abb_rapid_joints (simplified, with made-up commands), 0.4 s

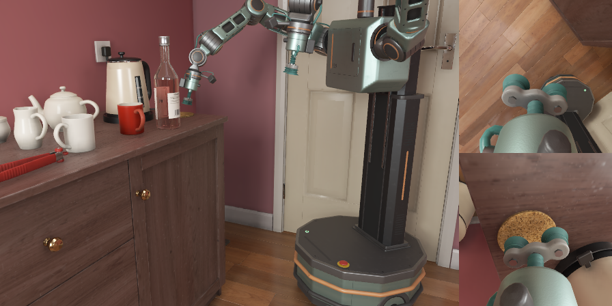R joints 116 9 27 70 29 -28 12, 717 -203 884, 28 4 -96, 47 86 18, 40. L joints 146 42 34 98 63 -31 125, 544 380 1042, 16 -5 -99, -21 -98 1, 40. Torso joints 621. Camera 1047 1413 1133, -29 -92 -27, -95 30 -1
T_ROB_R: MoveAbsJ [115.7,8.7,26.7,69.7,28.8,-27.6,12.0], v10, fine, tool0;
T_ROB_R: g_MoveTo 40.0;
T_ROB_L: MoveAbsJ [145.9,42.4,34.2,98.2,63.2,-31.3,124.7], v10, fine, tool0;
T_ROB_L: g_MoveTo 40.0;
Set_torso [621.4];

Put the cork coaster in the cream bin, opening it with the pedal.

T_ROB_R: MoveAbsJ [110.4,7.9,24.6,61.9,27.3,-30.8,9.8], v100, fine, tool0;
